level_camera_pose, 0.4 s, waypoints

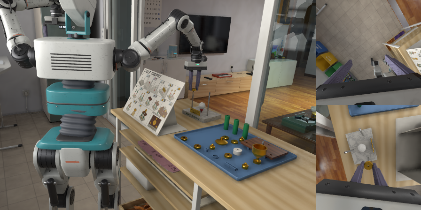R 240 401 1567, 0 100 0, -96 0 -27, 32. L -596 185 1632, 0 100 0, 100 0 4, 128. Base. Camera 567, 1 32 95, 100 -5 0
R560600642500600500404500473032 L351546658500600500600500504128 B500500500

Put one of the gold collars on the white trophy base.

R560618642500600500404500473023
